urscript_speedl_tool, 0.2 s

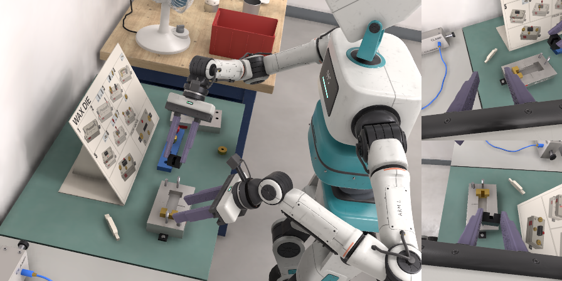R 29 1010 1152, -20 75 -63, -95 0 30, 38. L 59 975 925, -71 64 29, 38 0 93, 56. Base. Camera 1150, 8 63 77, 99 -13 0

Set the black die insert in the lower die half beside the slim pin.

speedl(in_tool([0.044, -0.077, 0.137, 0.31, -0.01, -0.35]), a=5) # right
rq_move(200) # right
speedl(in_tool([0.000, 0.000, 0.000, 0.00, 0.00, 0.00]), a=5) # left
rq_move(144) # left
set_base([0.000, 0.000, 0.00])
